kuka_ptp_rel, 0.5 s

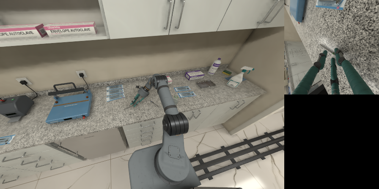R joints 27 -22 74 63 23 81 52, 622 93 26, -16 68 -71, 92 -15 -36, 32. Torso joints 856. Camera 18 149 791, 67 -17 -72, -24 -97 0

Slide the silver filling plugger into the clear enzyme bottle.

PTP_REL {A1 -0.80, A2 0.75, A3 2.15, A4 -2.86, A5 -1.37, A6 1.62, A7 -1.66}
GRIP(6.9)
